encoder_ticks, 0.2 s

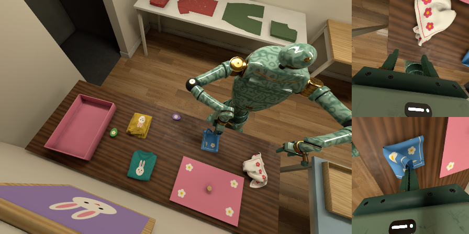R joints 79 54 -75 123 97 -107 7, 474 -227 131, 30 -1 -95, 95 7 30, 2. L joints 111 41 -99 101 133 -107 93, 497 195 210, -1 0 -100, 1 -100 0, 60. Torso joints 296. Base. Camera 907 -425 1124, -42 -9 -90, -31 95 5
2947,2662,1190,3443,3156,829,2123,2,3316,2517,924,3195,3565,831,3107,60,296,0,0,2048

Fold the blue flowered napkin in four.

2947,2664,1190,3446,3156,829,2123,0,3317,2517,924,3198,3565,832,3109,60,296,14,2,2048
